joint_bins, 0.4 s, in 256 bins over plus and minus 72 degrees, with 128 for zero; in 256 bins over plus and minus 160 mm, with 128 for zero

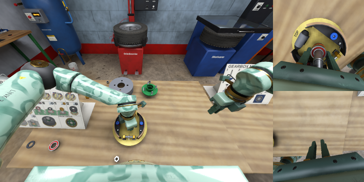R joints 100 84 -102 129 -126 102 5, 337 -367 188, 0 0 -100, 16 -99 0, 16. L joints 90 16 -114 117 -131 84 12, 319 38 75, 0 1 -100, -93 -36 -1, 49. Torso joints 369. Base. Head 0 50. Camera 132 -1 581, 64 0 -77, 0 -100 0

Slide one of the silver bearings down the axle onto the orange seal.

128 128 128 128 128 128 128 37 128 128 128 128 128 128 128 149 128 128 128 128 128 128
